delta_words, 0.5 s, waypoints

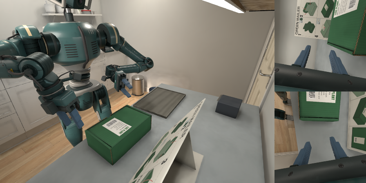R -220 309 389, 22 97 9, 90 -16 -41, 50. L -47 340 686, 57 28 -77, -17 96 22, 50. Base. Camera 517, -1 45 89, 100 1 0

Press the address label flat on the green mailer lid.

done
